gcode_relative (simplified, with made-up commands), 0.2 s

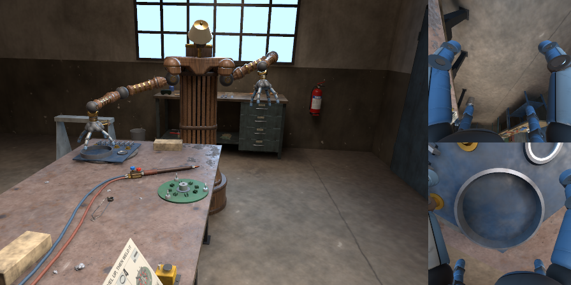R 605 -787 851, 0 0 -100, 97 -25 0, 195, tips 0 -137 159, 137 0 162, 0 138 162, -138 0 162. L 549 479 1163, 32 4 -95, -75 62 -23, 195, tips 0 110 179, 110 0 179, 0 -110 179, -110 0 179. Base. Camera 2776 -111 1571, -95 9 -31, 9 100 3

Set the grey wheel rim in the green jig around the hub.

T1 G91 G1 X0.7 Y-0.6 Z-12.1
